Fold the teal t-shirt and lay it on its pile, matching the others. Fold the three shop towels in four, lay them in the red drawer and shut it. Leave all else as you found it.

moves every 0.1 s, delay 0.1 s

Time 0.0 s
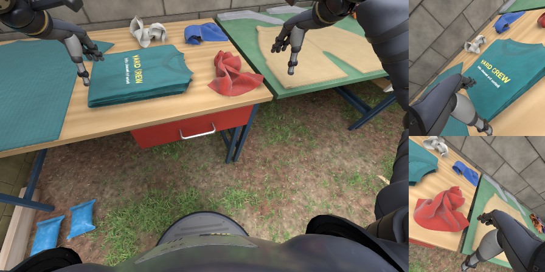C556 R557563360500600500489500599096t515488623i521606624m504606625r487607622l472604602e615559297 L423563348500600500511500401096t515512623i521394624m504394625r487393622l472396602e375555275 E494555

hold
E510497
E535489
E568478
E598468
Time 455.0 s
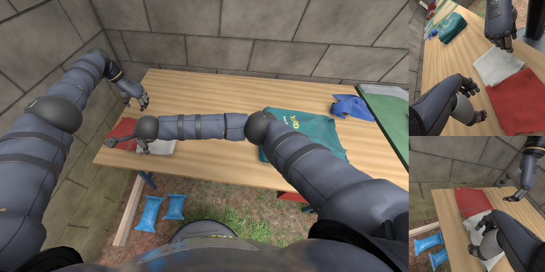C556 R442636328491599487447507585022t515521625i515573625m507544575r490541565l479539559e540585314 L421627377479598503403479515045t515483625i521423625m504423625r488423622l472422609e417566307 E495555

R535491499505497500500e537494506
R535490499505497501500
R534490499505497501500
R534491498505497500500
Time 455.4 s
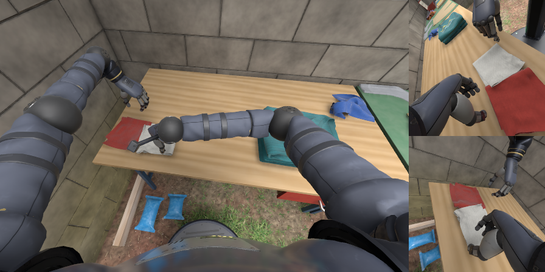C556 R457632328491599495443499582022t515521625i515573625m507544575r490541565l479539559e557583316 L421627377479598503403479515045t515483625i521423625m504423625r488423622l472422609e417566307 E495555

R535491498505497500500
R535491498505497500500e537491496
R535491499505497500500e537489495
R535491499505496500500
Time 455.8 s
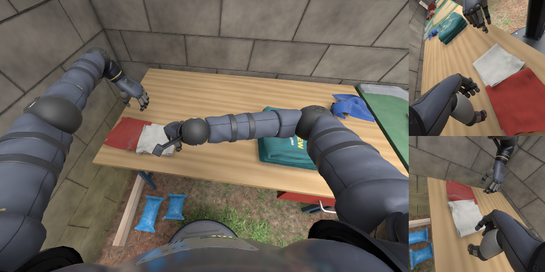C556 R473628327490599502439492579022t515521625i515573625m507544575r490541565l479539559e574581315 L421627377479598503403479515045t515483625i521423625m504423625r488423622l472422609e417566307 E495555

R534490499505496501500
R530491499504497501500
R526493498504498500500
R520495499503499500500
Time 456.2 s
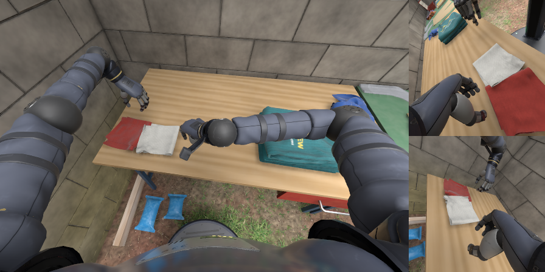C556 R487624327488599509435485575022t515521625i515573625m507544575r490541565l479539559e590577310 L421627377479598503403479515045t515483625i521423625m504423625r488423622l472422609e417566307 E495555

R513497499502499500500
R507498500
hold
hold
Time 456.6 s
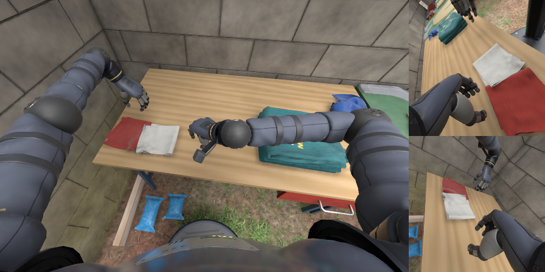C556 R494622327488598513434483573022t515521625i515573625m507544575r490541565l479539559e597576307 L421627377479598503403479515045t515483625i521423625m504423625r488423622l472422609e417566307 E495555

hold
Li499499500m500501500
Lt500506501i498492502m500511495r500506498l500501500
Lt500517501i497481501m501525479r501522487l503516497
Lt501523499i496479499m502530460r502533467l506535482
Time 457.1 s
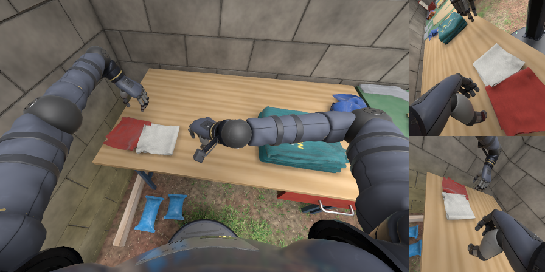C556 R494622327488598513434483573022t515521625i515573625m507544575r490541565l479539559e597576307 L421627377479598503403479515047t515487625i520417627m504431622r488428620l472423609e417566307 E495555

Lt501522497i496481496m502518462r502528454l506537460
Li497489497m501506474r502512463l504520457
Lr501502479l501505474
Lm500501494l500499489
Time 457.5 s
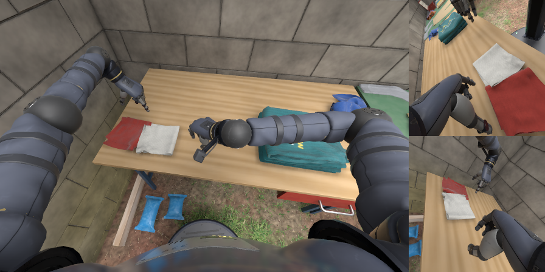C556 R494622327488599513434483573022t515521625i515573625m507544575r490541565l479539559e597576307 L421627377479598503403479515071t515511623i515395624m506455578r490460572l479462566e417566307 E495555

Lr500500498l500499497
Lt499496501i500504501r500500498l500499497
R502499501 L502498498500497499500t499484502i500516502
R505497504 L506495495501494498500t500483501i500517501l500500499e472508488
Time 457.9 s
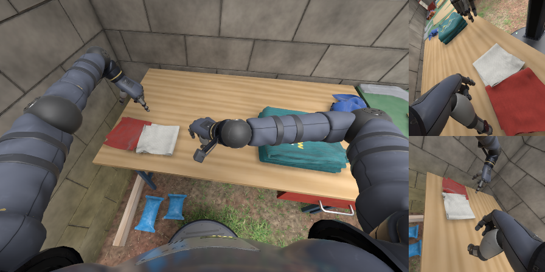C556 R494622327488599513434483573022t515521625i515573625m507544575r490541565l479539559e597576307 L421627377479598503403479514068t515510623i515397624m506456574r490460566l479461560e417566307 E495555

R508493508 L510492490501491497500t500487500i500513500e463509481
R511491510499500499500 L514490486501488497500t500489500i500511500
R513491511e511484498 L517488485502485496500t500486500i500513500
R514491512499501499500 L518488485502485495500t500485500i500513500
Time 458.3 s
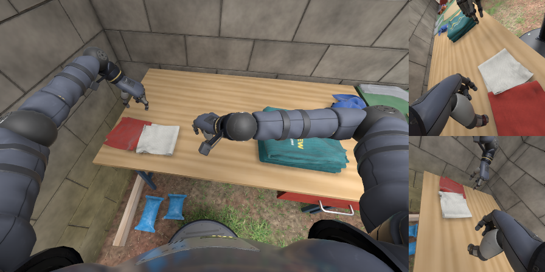C556 R498619331489599512434484574022t515521625i515573625m507544575r490541565l479539559e600573306 L426623373483598502402483498039t515491624i515417625m506456574r490460566l479461559e403570299 E495555

R514490512499501499500 L517488485502485495500t500489500i500511500
R514490512499500499500 L517488486501485496500t500493500i500505500
R514491511 L517488485501485496500t500499500i500504500
R514490512499501499500 L517488485502485496500t500498500
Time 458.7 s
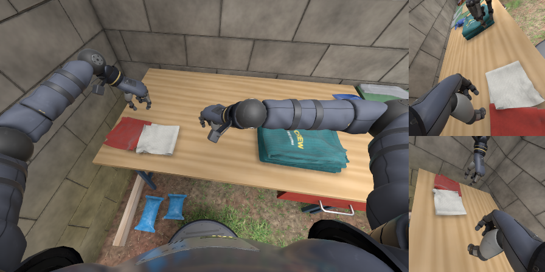C556 R504615336491599511435486574022t515521625i515573625m507544575r490541565l479539559e605566304 L434618366488599501404489475020t515477624i515429625m506456574r490460566l479461559e391573290 E495555

R513490512 L517488485502485496500t500497499i500506499m500500499
R513490512 L517488486501486495500t500499500i500501500m501500500
R514491512499500499500 L517488486501486495500t500499500m500500501e487497486
R513491511 L517488485501485496500m500500501
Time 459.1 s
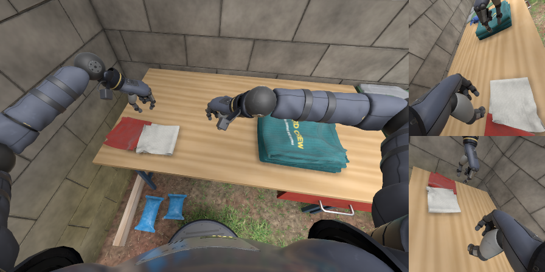C556 R510610341492599510435487575022t515521625i515573625m507544575r490541565l479539559e609562302 L442613360495600502411496454016t515476624i515432625m507457574r490460566l479461559e384574283 E495555

R513490512499501499500 L517488485501485496500
R514490512 L517488485502485495500
R514490511499500499500 L517488485502485495500
R513491511 L517489485501485496500
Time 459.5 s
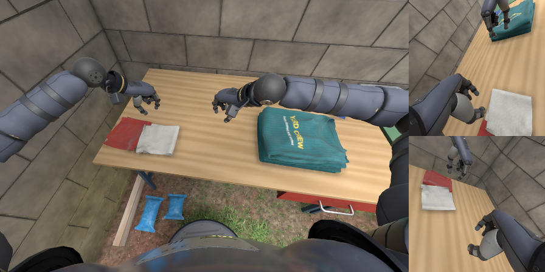C556 R516606347493599508435489576022t515521625i515573625m507544575r490541565l479539559e612559300 L449607353500600505424503435017t515476624i515431625m506457574r490460566l479461559e380573278 E495555

R512491511499500499500 L516489486501486497500
R511492510499501499500 L513490488501488497500
R509494507 L510493491501491497500
R506496505 L508495493500493498500
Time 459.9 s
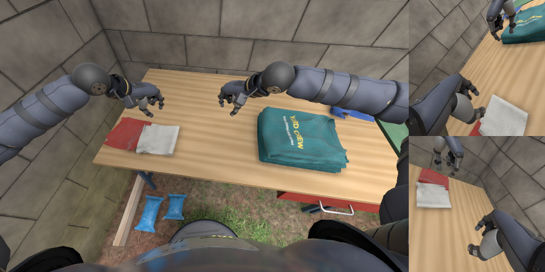C556 R521603351494600507436491576022t515521625i515573625m507544575r490541565l479539559e614556298 L456603348504600507438508422017t515476624i515431625m506457574r490460566l479461559e378573276 E495555

R503498503 L505497496500496499500
hold
hold
R500500500
B500500498
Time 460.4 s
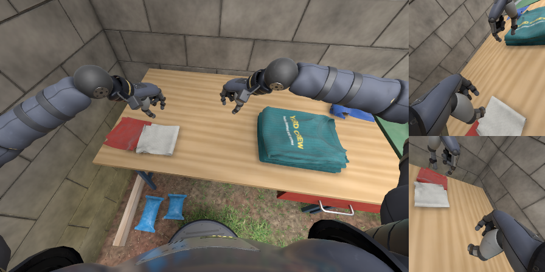C556 R522602352494600507436491576022t515521625i515573625m507544575r490541565l479539559e615556297 L458602346505600507443509419017t515476624i515431625m506457574r490460566l479461559e378573276 E495555

B500500493
B500500486
B500500479
L501499500 B500500473
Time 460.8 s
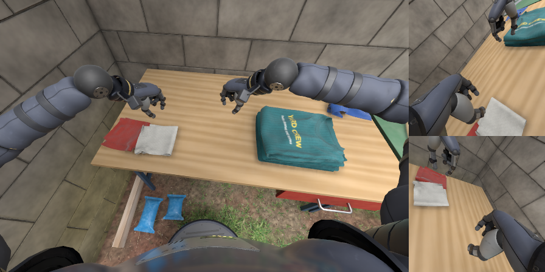C556 R523602352494600507436491576022t515521625i515573625m507544575r490541565l479539559e615556297 L458602346505600507442509419017t515476624i515431625m506457574r490460566l479461559e379573276 E495555

R501500500 B500500468
B500500463
L501500500 B500500457
B500500451
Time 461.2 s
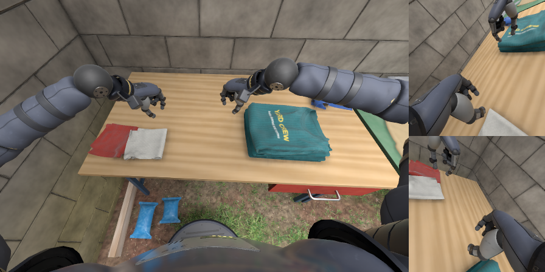C556 R523602352494600507436491576022t515521625i515573625m507544575r490541565l479539559e615556297 L458602346505600507442509419017t515476624i515431625m506457574r490460566l479461559e379573276 E495555

B500500446
R502500499 B500500442
B500500437
B500500433
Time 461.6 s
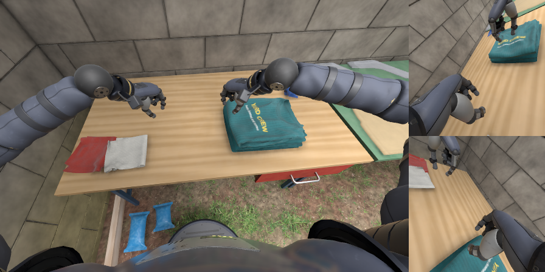C556 R523602352494600507436491576022t515521625i515573625m507544575r490541565l479539559e615556297 L458602346505600507442509419017t515476624i515431625m506457574r490460566l479461559e379573276 E495555

R500499500 B500500430
B500500427
L501500500 B500500424
B500500421
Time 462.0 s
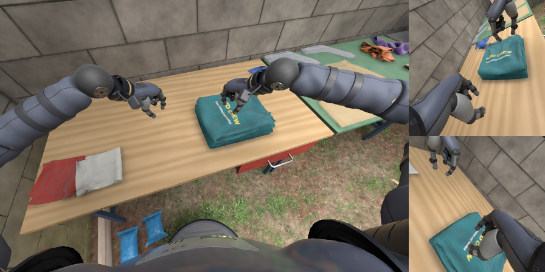C556 R523602352494600507436491576022t515521625i515573625m507544575r490541565l479539559e615556297 L458602347505600507442509419017t515476624i515431625m506457574r490460566l479461559e379573276 E495555

B500500419
R501500499 B500500417
B500500416
B500500416
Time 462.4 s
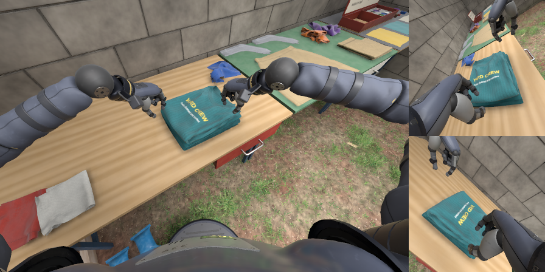C556 R523602352494600507436491576022t515521625i515573625m507544575r490541565l479539559e615556297 L458602347505600507442509419017t515476624i515431625m506457574r490460566l479461559e379573276 E495555

B500500416
B500500416
B500500417
B500500419
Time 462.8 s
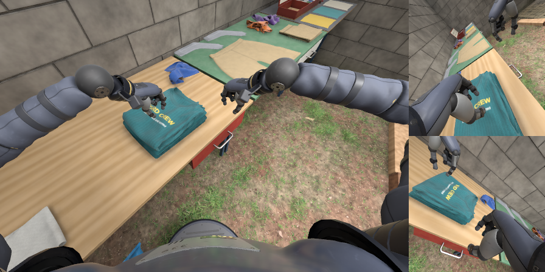C556 R523602352494600507436491576022t515521625i515573625m507544575r490541565l479539559e615556297 L458602347505600507442509419017t515476624i515431625m506457574r490460566l479461559e379573276 E495555

B500500421
B500500423
B500500425
B500500429
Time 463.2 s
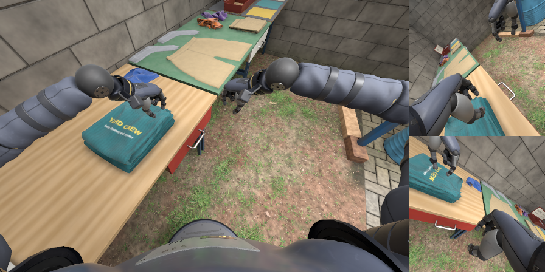C556 R523602352494600507436491576022t515521625i515573625m507544575r490541565l479539559e615556297 L458602347505600507442509419017t515476624i515431625m506457574r490460566l479461559e379573276 E495555

B500500433
R499500500 B500500437
B500500441
B500500446
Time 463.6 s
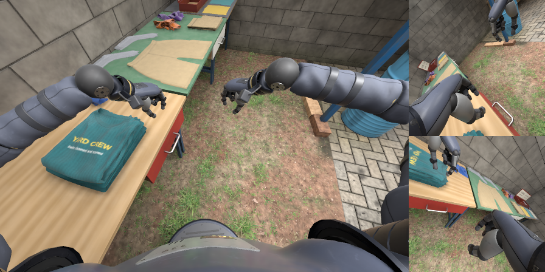C556 R523602352494600507436491576022t515521625i515573625m507544575r490541565l479539559e615556297 L458602347505600507442509419017t515476624i515431625m506457574r490460566l479461559e379573276 E495555

B500500451
L499499500 B500500456
R499499500 B500500461
L499500499 B500500467
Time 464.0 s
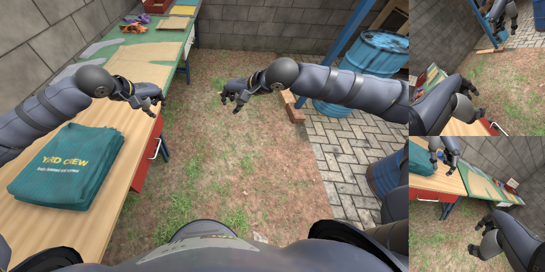C556 R523602352494600507436491576022t515521625i515573625m507544575r490541565l479539559e615556297 L458602347505600507442509419017t515476624i515431625m506457574r490460566l479461559e379573276 E495555

L499500499 B500500473
B500500480
R499500500 L499500500 B500500486
B500500492
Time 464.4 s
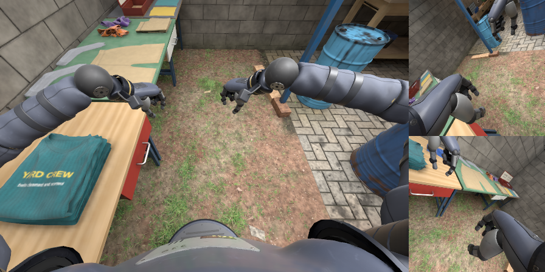C556 R523602352494600507436491576022t515521625i515573625m507544575r490541565l479539559e615556297 L458602346505600507442509419017t515476624i515431625m506457574r490460566l479461559e379573276 E495555

hold
L499500500
hold
hold
